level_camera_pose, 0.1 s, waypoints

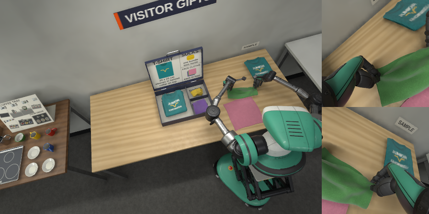R 590 1430 896, -14 96 -24, 0 24 97, 1, tips 14 34 125, 21 51 126, 2 49 126, -12 47 121, -28 49 110. L 387 1428 890, 15 96 -24, 0 -24 -97, 0, tips 16 -40 124, 23 -52 126, 4 -52 124, -13 -47 122, -28 -49 109. Base. Camera 2270, -14 87 47, 99 16 0
R647858474486596476500524597001t500500500i500500500m500500500r500500500l500500500 L597857473515596476500476403000t500500500i500500500m500500500r500500500l500500500 B500500500

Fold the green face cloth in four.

R647857474486596476500524597000t505535483i498481491m503491495r500501500l500501500 L597857473515596476501476403000t504469485i496520491m501506497r500499500
